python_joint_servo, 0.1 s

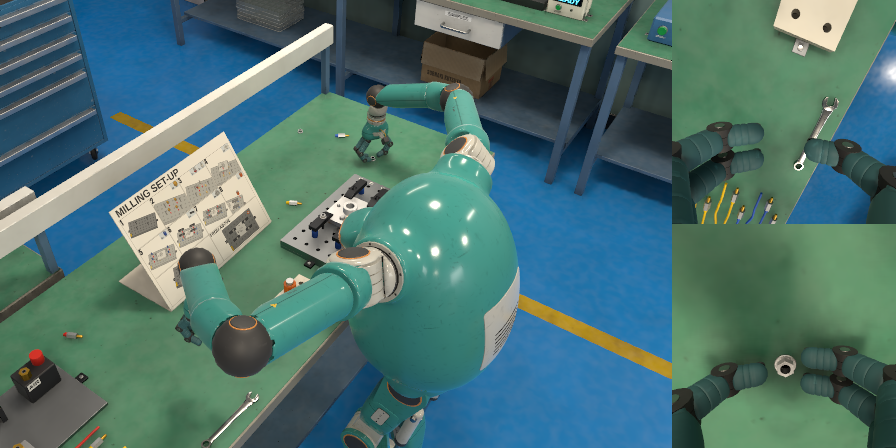R joints 59 76 -72 62 99 -68 -64, 464 -559 7, 2 0 -100, 48 88 1, 25, tips 0 -21 129, 12 21 130, -12 20 130. L joints 78 113 -80 132 -80 73 -126, 278 401 158, 0 0 -100, -95 -30 0, 30, tips 0 24 130, 12 -23 131, -12 -23 131. Torso joints 489. Base. Camera -456 1009 1311, 42 -62 -66, -82 -57 1
right.servo_j([1.033, 1.332, -1.264, 1.087, 1.726, -1.184, -1.118])
right.gripper.move(0.025)
right.move_thumb(0.000, -0.021, 0.129)
right.move_index(0.012, 0.021, 0.130)
right.move_middle(-0.012, 0.020, 0.130)
left.servo_j([1.360, 1.966, -1.396, 2.310, -1.400, 1.268, -2.206])
left.gripper.move(0.030)
left.move_thumb(0.000, 0.024, 0.130)
left.move_index(0.012, -0.023, 0.131)
left.move_middle(-0.012, -0.023, 0.131)
torso.move(0.489)
base.move(0.000, 0.000, 0.000)

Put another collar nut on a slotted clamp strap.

right.gripper.move(0.018)
right.move_thumb(0.000, -0.018, 0.129)
right.move_index(0.012, 0.016, 0.130)
right.move_middle(-0.012, 0.015, 0.130)
left.move_index(0.012, -0.024, 0.131)
